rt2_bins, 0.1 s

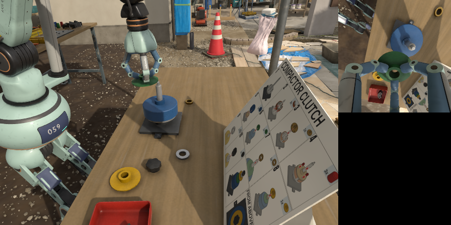R 482 54 205, 1 0 -100, 99 14 1, 28, tips 0 -23 131, 19 10 131, -19 10 131. Base. Camera 837 -500 480, -38 76 -52, 91 42 -6

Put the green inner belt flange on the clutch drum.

0 130 142 124 128 128 132 232 128 128 128 128 128 128 128 128 128 128 128 128
